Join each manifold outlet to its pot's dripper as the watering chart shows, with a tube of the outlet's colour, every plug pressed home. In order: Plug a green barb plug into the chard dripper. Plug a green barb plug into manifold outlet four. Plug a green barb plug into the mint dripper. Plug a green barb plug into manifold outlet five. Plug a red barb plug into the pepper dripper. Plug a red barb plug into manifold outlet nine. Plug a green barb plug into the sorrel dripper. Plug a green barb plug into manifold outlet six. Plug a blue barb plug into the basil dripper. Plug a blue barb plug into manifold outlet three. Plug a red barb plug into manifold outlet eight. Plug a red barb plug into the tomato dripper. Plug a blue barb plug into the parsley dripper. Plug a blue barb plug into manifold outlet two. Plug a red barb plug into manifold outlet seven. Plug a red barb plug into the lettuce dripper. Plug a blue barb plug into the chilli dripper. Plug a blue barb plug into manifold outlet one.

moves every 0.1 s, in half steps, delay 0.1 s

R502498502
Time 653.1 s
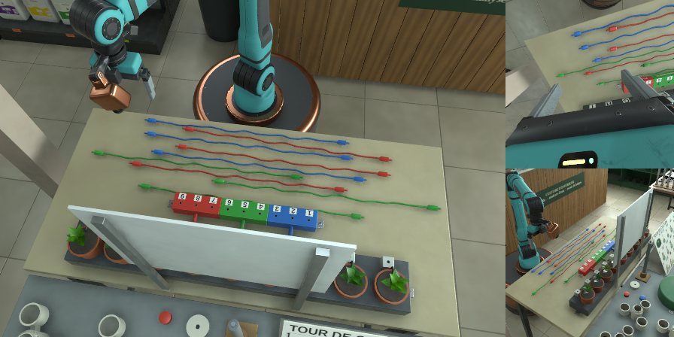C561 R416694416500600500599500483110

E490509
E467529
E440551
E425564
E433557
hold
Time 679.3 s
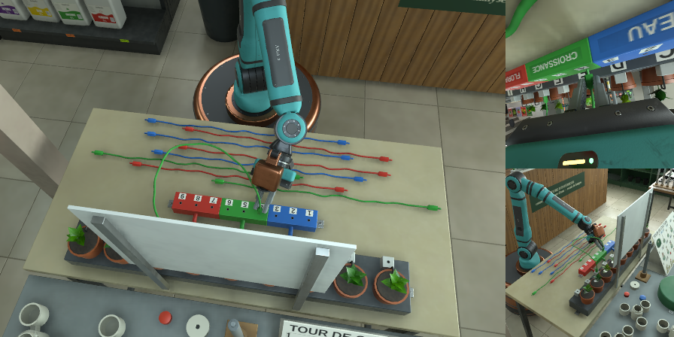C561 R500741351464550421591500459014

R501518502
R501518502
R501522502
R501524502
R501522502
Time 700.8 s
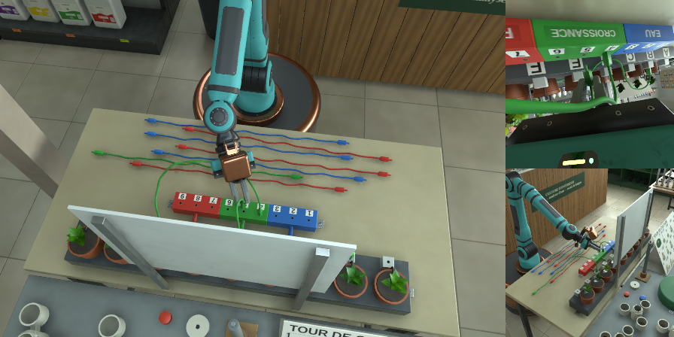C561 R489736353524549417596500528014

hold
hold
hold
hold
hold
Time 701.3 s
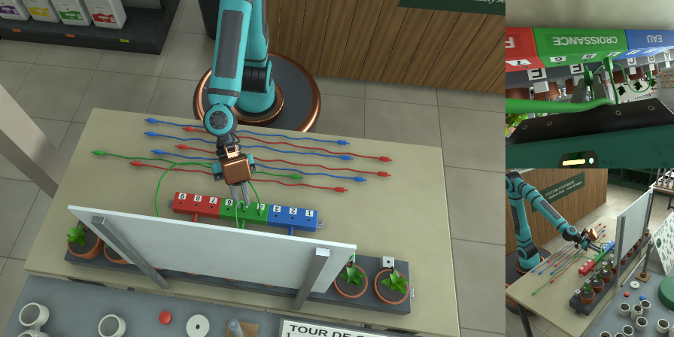C561 R489736353524550417596500528014

hold
R501498502
hold
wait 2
R501500502
R501504502
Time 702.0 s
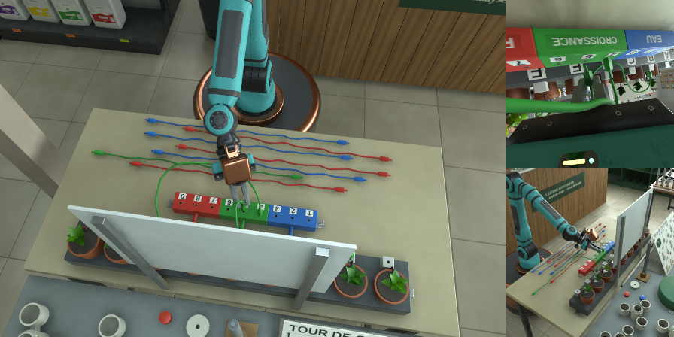C561 R489737353524550417596500528014

R501508502
R501510502
R501512502
R499512502
R499512502
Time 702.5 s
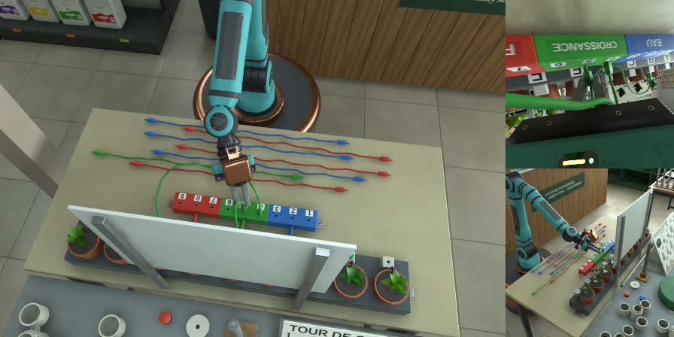C561 R489739353524549417596500528014

R499514502
R499516502
R501516502
R501520502
R501522502
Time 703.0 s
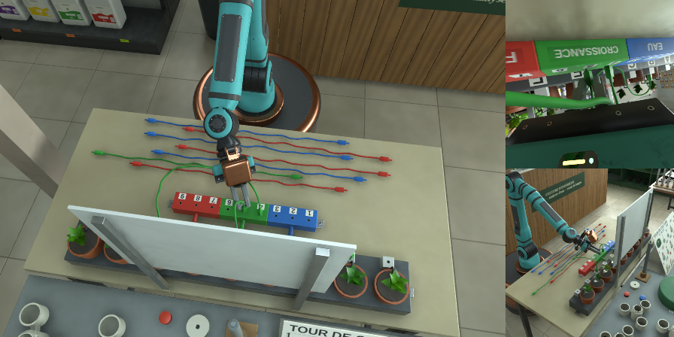C561 R489740353525548416596500528014

R502526501
R502526501
hold
R501514502
R501508502
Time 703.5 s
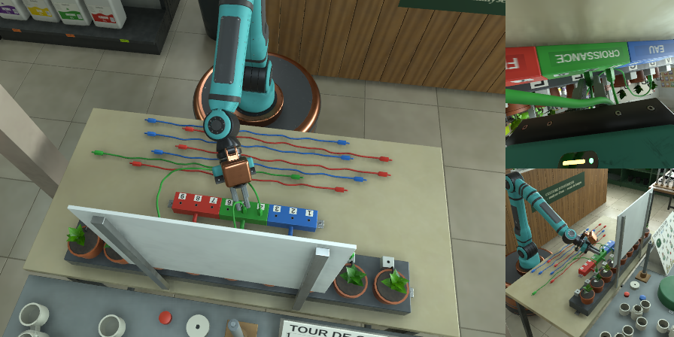C561 R489742353524547415596500528014

R501504502
R503500503
hold
hold
hold
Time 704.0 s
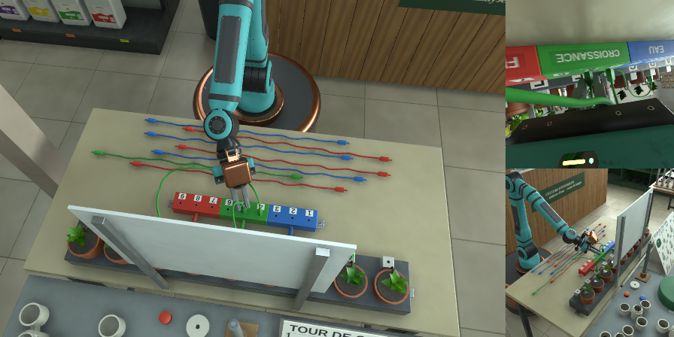C561 R489742353524549416596500528014

R501496502500500500500
hold
hold
hold
R501498502
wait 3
R501498502500500500510
hold
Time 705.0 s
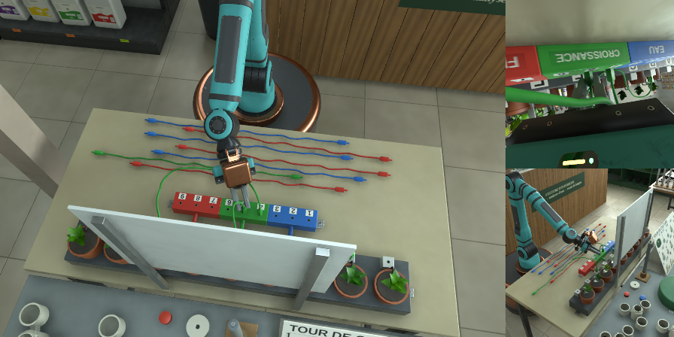C561 R489742353524549416596500528018

hold
hold
R499494502
R496476515
R492448533
R493412540502498499500
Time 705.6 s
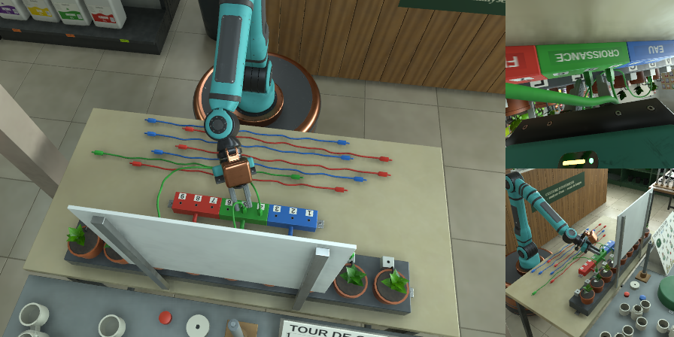C561 R489740354524549416596500528024

R495388530506496502500
R499380525513490504500
R500382529521484506500
R498398566530478512500
R496418609539472516500
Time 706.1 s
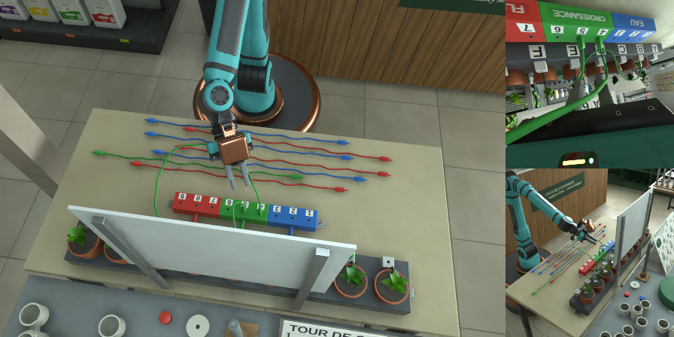C561 R488717361528557423594500534024

R482452645546464524500
R461480658551458529500
R423510638556454535500
R390528612557452541500
R362542580556450546500
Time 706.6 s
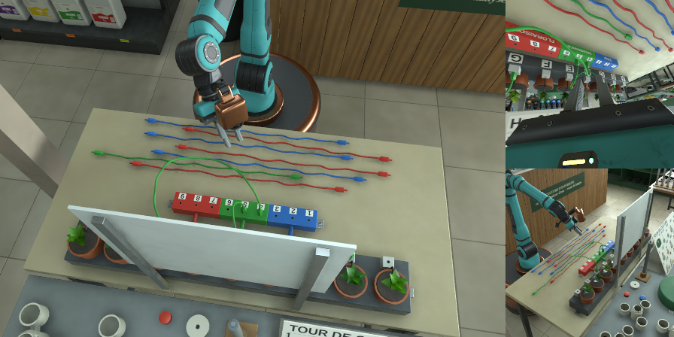C561 R480709390531585456580501560024

R349550561552450550500
R343552553548450554500
R342552553544450557500
R341552554539450559500
R343552553533452560500
